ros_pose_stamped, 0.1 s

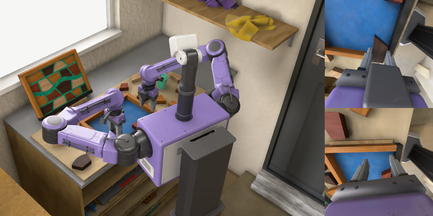R 474 -110 85, 0 1 -100, -92 -40 0, 58. L 394 121 85, 0 0 -100, -97 -26 0, 38. Base. Camera -858 768 1457, 61 -45 -65, -55 -83 5
right_pose: {position: {x: 0.4738, y: -0.1102, z: 0.0847}, orientation: {x: -0.837, y: 0.547, z: 0.002, w: 0.002}}
right_gripper: {position: 0.0582}
left_pose: {position: {x: 0.3944, y: 0.1208, z: 0.0853}, orientation: {x: 0.792, y: -0.610, z: -0.001, w: 0.000}}
left_gripper: {position: 0.0384}
base: {forward: 0.0000, left: 0.0000, turn_left: 0.000}

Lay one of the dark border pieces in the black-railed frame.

right_pose: {position: {x: 0.4908, y: -0.1372, z: 0.0851}, orientation: {x: -0.680, y: 0.733, z: 0.001, w: 0.001}}
left_pose: {position: {x: 0.3944, y: 0.1208, z: 0.0851}, orientation: {x: 0.792, y: -0.610, z: 0.000, w: 0.002}}
left_gripper: {position: 0.0357}
